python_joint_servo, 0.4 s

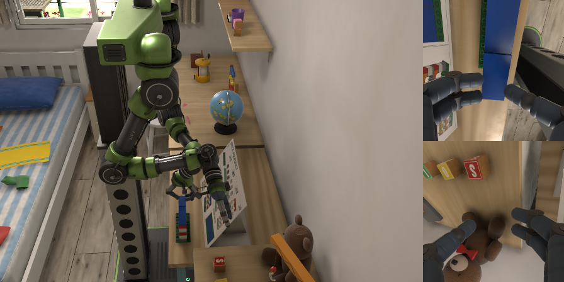R joints 0 -35 137 -68 -86 -86, 292 -390 279, 28 -47 -84, 11 88 -46, 45, tips 0 -31 145, 12 31 147, -12 30 146. L joints -69 -1 96 41 -108 77, 137 -131 124, -3 -1 -100, -100 1 3, 23, tips 0 20 130, 12 -20 131, -12 -20 131. Torso joints 726. Base. Camera 137 -1271 1305, 8 79 -61, 100 -9 2
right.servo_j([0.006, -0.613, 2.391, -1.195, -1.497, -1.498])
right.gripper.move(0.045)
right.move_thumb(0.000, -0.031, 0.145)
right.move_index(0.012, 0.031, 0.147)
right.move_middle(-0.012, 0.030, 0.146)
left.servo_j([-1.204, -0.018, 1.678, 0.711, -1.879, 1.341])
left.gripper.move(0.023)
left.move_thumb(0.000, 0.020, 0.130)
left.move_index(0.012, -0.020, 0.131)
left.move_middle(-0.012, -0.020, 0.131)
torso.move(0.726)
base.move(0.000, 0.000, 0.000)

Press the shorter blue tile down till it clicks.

right.gripper.move(0.044)
right.move_thumb(0.000, -0.031, 0.146)
right.move_index(0.012, 0.030, 0.147)
right.move_middle(-0.012, 0.031, 0.146)
left.servo_j([-1.230, -0.004, 1.677, 0.685, -1.875, 1.361])
left.gripper.move(0.006)
left.move_thumb(0.000, 0.011, 0.128)
left.move_index(0.012, -0.011, 0.130)
left.move_middle(-0.012, -0.011, 0.130)
